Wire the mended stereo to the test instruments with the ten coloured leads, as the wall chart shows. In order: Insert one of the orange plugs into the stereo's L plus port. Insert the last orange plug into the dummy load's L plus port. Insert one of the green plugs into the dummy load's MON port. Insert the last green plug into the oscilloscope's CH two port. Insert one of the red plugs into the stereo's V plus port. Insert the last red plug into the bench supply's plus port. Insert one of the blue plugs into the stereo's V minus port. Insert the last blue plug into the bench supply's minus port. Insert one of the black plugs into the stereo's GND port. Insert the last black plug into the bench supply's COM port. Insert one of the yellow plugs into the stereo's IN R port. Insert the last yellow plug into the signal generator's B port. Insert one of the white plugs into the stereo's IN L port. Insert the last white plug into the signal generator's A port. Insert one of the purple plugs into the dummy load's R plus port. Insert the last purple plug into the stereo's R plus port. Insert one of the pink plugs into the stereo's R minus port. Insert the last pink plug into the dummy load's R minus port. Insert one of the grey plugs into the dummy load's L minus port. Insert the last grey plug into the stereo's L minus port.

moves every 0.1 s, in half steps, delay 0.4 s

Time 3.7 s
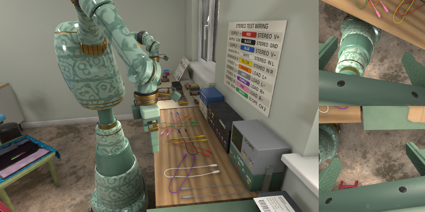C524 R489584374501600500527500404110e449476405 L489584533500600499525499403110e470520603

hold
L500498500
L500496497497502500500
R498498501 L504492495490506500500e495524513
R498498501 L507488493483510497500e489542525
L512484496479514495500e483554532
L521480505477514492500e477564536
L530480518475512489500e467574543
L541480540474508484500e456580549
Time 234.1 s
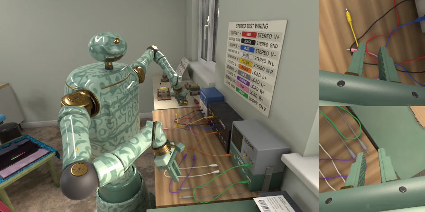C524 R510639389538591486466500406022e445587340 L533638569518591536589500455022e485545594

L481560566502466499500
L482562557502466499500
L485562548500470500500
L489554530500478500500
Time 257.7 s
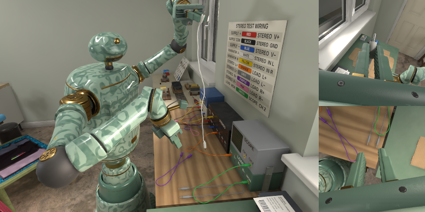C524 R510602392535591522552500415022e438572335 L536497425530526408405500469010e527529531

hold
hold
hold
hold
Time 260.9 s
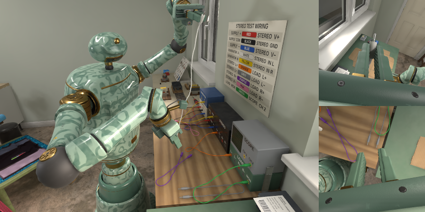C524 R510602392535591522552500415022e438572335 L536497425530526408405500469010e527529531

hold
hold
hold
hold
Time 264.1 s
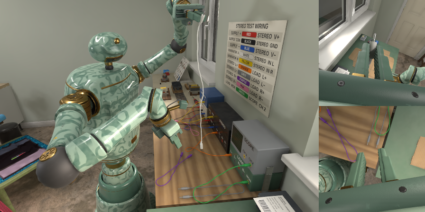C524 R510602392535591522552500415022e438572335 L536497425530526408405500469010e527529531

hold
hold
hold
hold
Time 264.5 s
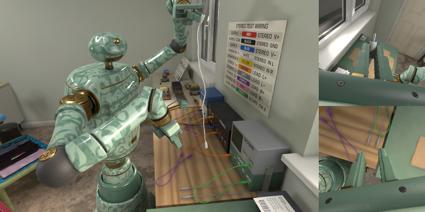C524 R510602392535591522552500415022e438572335 L536497425530526408405500469010e527529531

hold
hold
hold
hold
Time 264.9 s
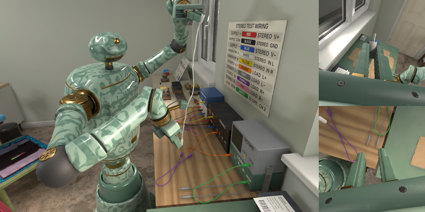C524 R510602392535591522552500415022e438572335 L536497425530526408405500469010e527529531

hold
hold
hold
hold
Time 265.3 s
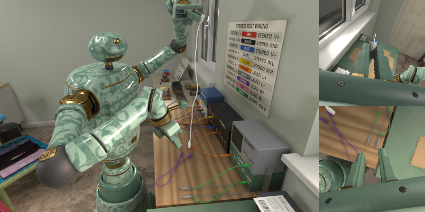C524 R510602392535591522552500415022e438572335 L536497425530526408405500469010e527529531

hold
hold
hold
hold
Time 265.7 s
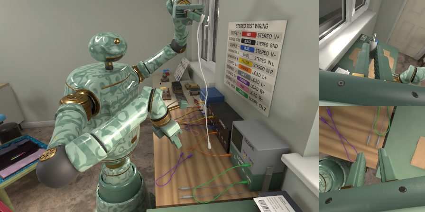C524 R510602392535591522552500415022e438572335 L536497425530526408405500469010e527529531

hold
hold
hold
B498501503
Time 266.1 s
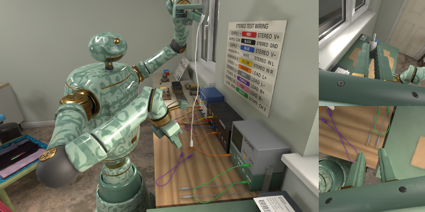C524 R510602392535591522552500415022e438572335 L536497425530526408405500469010e527529531

B490503514
B476506531
B464509547
B459510554
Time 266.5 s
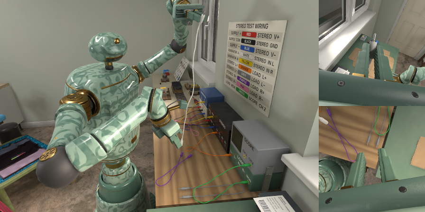C524 R510602392535591522552500415022e438572335 L536497425530526408405500469010e527529531

B461510552
B469508540
B483505522
hold
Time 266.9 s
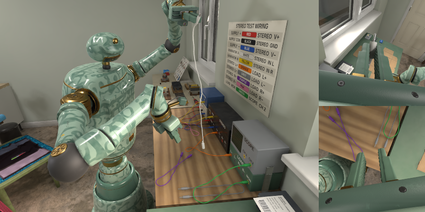C524 R509602409532591525561501420022e443572346 L531497444540526412409500459010e507529552

hold
hold
hold
hold
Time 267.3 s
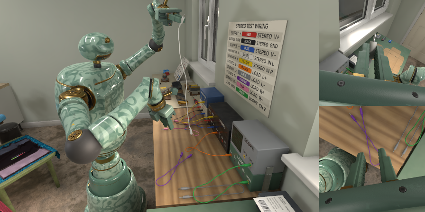C524 R504601425530591528568500427022e446572353 L522497462548526416413500450010e493529563

hold
hold
hold
hold
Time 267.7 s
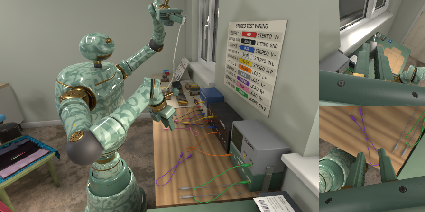C524 R505602424530591528568501427022e446572353 L524498461548527416413500450010e494529563

hold
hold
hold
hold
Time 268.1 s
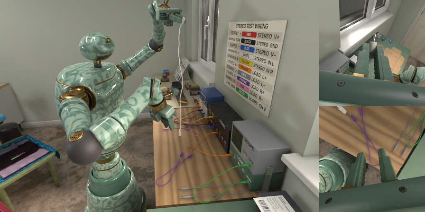C524 R505602424530591528568501427022e446572353 L524498461548527416413500450010e494529563

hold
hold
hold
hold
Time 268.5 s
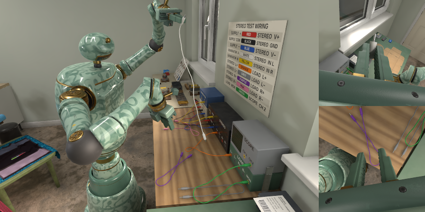C524 R505602424530591528568501427022e446572353 L524498461548526416413500450010e494529563

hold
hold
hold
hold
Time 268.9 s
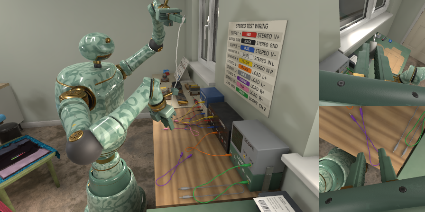C524 R505602424530591528568500427022e446572353 L524497461548526416413500450010e494529563

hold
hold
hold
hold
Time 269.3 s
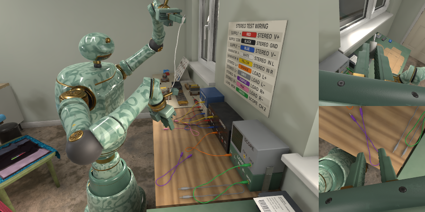C524 R505602424530591528568500427022e446572353 L524497461548526416413500450010e494529563

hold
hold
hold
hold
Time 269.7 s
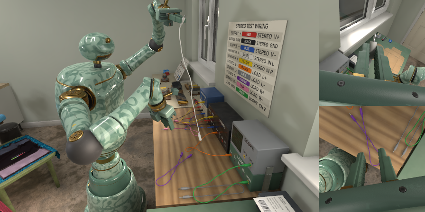C524 R505602424530591528568500427022e446572353 L524497461548526416413500450010e494529563

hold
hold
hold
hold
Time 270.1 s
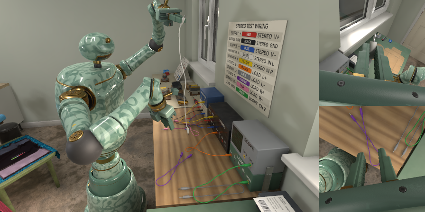C524 R505602424530591528568500427022e446572353 L524497461548526416413500450010e494529563

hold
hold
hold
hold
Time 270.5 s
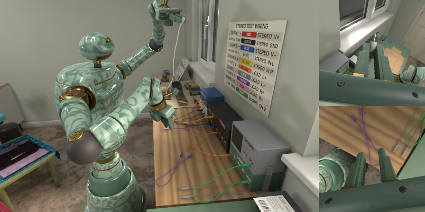C524 R505602424530591528568500427022e446572353 L524497461548526416413500450010e494529563

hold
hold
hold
L504500517
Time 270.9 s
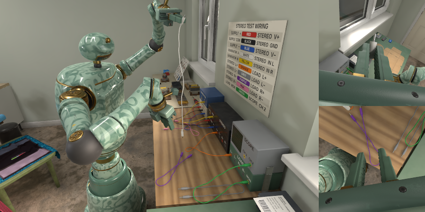C524 R505602424530591528568500427022e446572353 L524497461548526416413500450010e494529563

L510502532501500502500
L517504544
L519506550503500500500
L518516549503500500500
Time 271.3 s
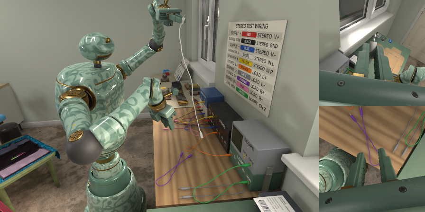C524 R505602424530591528568500427022e446572353 L524498461548526416413500450010e493530564

L517526544
L517540542501500502500
L515550541504500502500
L513556550505498504500
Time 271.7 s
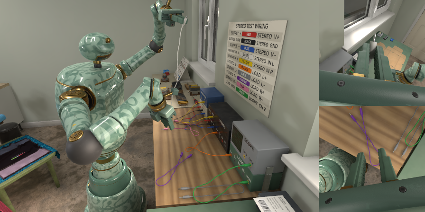C524 R505602424530591528568500427022e446572353 L528499471548528417413500450010e493534570

L512560558508496504500
L509564565512492506500
L506570567514490510500
L500580562514490510500
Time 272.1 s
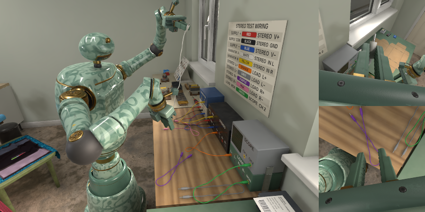C524 R505602424530591528568501427022e446572353 L531507479548529417413500450010e493540577

L496590557514490510500
L492598550515488511500
L488600545517486513500
L481600546519484516500
